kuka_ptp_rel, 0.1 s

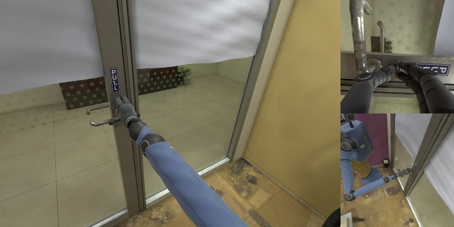R joints 45 49 -58 112 -1 -11 62, 886 -60 1073, 71 70 0, 0 -1 100, 4, tips 0 -15 177, 15 12 179, -15 12 179. Torso joints 698. Camera 214 -471 1465, 84 19 -51, 23 -97 3

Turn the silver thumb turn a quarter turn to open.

GRIP(0.0)
SET_thumb({thumb_x 0.0, thumb_y 6.2, thumb_z -3.2})
SET_index({index_x 0.0, index_y -4.0, index_z -2.5})
SET_middle({middle_x 0.0, middle_y -5.0, middle_z -2.5})
